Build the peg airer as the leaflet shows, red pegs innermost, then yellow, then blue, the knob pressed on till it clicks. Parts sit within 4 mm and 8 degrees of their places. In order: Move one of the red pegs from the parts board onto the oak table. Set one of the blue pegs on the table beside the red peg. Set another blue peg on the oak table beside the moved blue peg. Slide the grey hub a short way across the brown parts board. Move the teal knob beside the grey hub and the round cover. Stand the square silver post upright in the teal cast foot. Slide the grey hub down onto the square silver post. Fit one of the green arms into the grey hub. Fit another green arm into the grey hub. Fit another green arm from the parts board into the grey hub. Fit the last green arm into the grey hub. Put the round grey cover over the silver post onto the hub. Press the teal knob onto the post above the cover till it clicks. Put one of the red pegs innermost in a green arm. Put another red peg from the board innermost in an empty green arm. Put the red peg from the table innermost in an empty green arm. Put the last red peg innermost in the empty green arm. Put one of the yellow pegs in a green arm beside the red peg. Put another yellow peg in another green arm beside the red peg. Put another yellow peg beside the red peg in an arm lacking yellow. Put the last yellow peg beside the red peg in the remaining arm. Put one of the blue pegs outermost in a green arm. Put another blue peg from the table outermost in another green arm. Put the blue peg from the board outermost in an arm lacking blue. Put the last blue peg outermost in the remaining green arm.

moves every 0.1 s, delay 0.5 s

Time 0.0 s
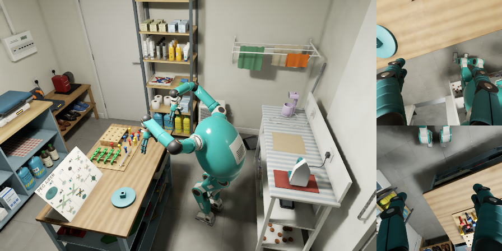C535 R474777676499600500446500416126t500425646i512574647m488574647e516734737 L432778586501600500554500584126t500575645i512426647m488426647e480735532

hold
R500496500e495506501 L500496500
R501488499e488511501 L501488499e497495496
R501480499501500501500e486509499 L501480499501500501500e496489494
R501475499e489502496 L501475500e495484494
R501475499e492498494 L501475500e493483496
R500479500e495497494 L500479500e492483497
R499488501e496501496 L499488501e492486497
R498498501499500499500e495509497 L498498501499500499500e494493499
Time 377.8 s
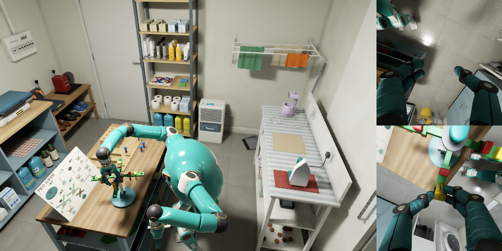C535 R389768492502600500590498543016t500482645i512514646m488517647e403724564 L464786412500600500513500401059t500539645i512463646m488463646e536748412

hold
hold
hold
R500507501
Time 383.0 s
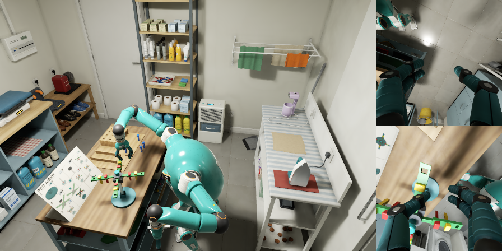C535 R394774556501600500588499547034t500474645i512526647m488525647e401727626 L464786412500600500513500401059t500539645i512463646m488463646e536748412

R503520551501499500500
R503520551500498500500
R503519550
R504520550
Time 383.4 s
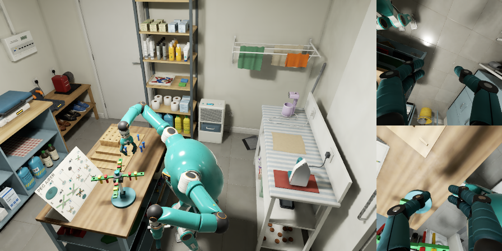C535 R396783577501600500587499549034t500474645i512526647m488525647e412733647 L464786412500600500513500401059t500539645i512463646m488463646e536748412

R504520551501499500500
R503519550e544509516
R503519550500499500500e542508512
R503520550500498501500e540505508
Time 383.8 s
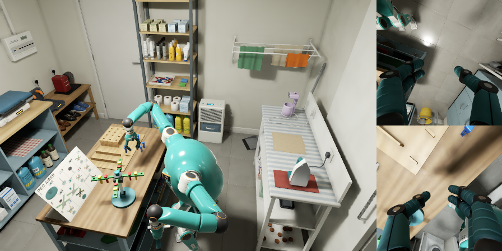C535 R397792599501600500586500551034t500474645i512526647m488525647e430738663 L464786412500600500513500401059t500539645i512463646m488463646e536748412

R503521551e536502504
R503520550500499500500e531502502
R503519549500499500500e526502501
R503518546e521501501
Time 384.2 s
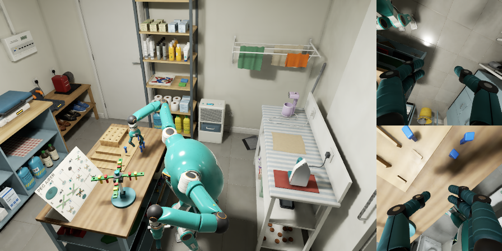C535 R399800621501600500585499552034t500474645i512526647m488525647e450741671 L464786412500600500513500401059t500539645i512463646m488463646e536748412

R503514535501499500500e513501500 Le499502499
R501506517
hold
hold
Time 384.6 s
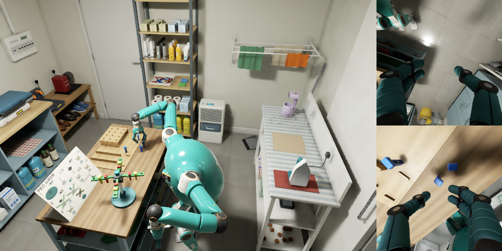C535 R400809643501600499584500554034t500474645i512526647m488525647e466743673 L464786412500600500513500401059t500539645i512463646m488463646e536748412

hold
hold
hold
hold
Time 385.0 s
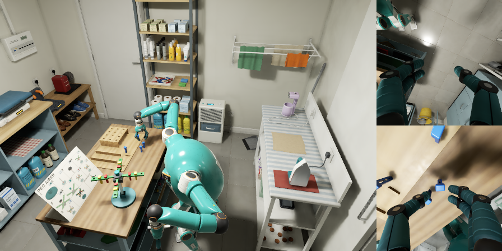C535 R401814655500600500584500555034t500474645i512526647m488525647e472743673 L464786413500600500513500401059t500539645i512463646m488463646e536748412

R501510500500500501500
R503520501
R503521501
R501516500
R500512500
R500509500
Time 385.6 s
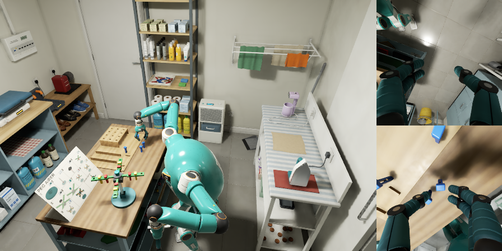C535 R401814654500600500584500555034t500474645i512526647m488525647e472743673 L464786412500600500513500401059t500539645i512463646m488463646e536748412

R500505500
hold
hold
hold
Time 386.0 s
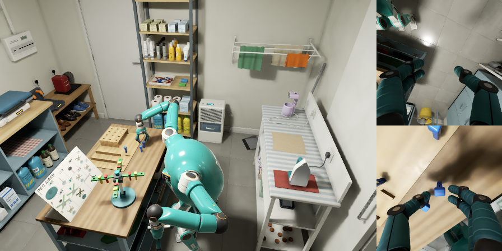C535 R402822655499600500584500555034t500474645i512526647m488525647e471743673 L464786413500600500513500401059t500539645i512463646m488463646e536748412

hold
Rt500505500i500492500m500494500
Ri500490500
Ri500495500
